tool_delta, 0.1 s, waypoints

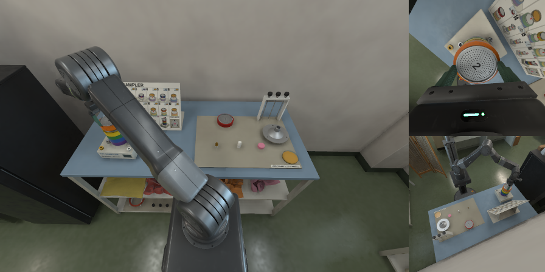R -487 580 621, 0 100 0, 59 0 80, 96. Base. Head 1 49. Camera 1571, 0 76 65, 100 0 0

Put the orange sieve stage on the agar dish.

R499499507500500500492 B500499500 E499500
